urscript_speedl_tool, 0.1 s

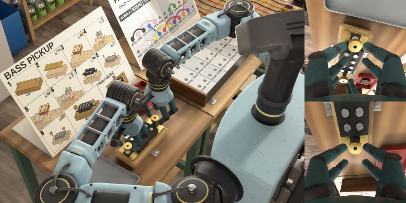R 33 942 822, 3 100 4, -76 0 65, 30, tips 19 -23 131, 19 23 131, -19 23 131, -19 -23 131. L -53 940 716, 5 99 13, -93 0 37, 30, tips 19 23 131, 19 -23 131, -19 -23 131, -19 23 131. Base. Camera 1016, 1 73 68, 100 -1 0

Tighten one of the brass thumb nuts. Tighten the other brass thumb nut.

speedl(in_tool([0.008, 0.038, -0.002, -0.15, -0.02, -2.20]), a=5) # right
rq_move(186) # right
set_thumb([0.000, 0.000, 0.000]) # right
set_index([0.000, 0.000, 0.000]) # right
set_middle([0.000, 0.000, 0.000]) # right
set_ring([0.000, 0.000, 0.000]) # right
speedl(in_tool([0.005, 0.037, -0.001, -0.28, 0.10, -2.19]), a=5) # left
rq_move(187) # left
set_thumb([0.000, 0.000, 0.000]) # left
set_index([0.000, 0.000, 0.000]) # left
set_middle([0.000, 0.000, 0.000]) # left
set_ring([0.000, 0.000, 0.000]) # left
set_base([0.000, 0.000, 0.00])
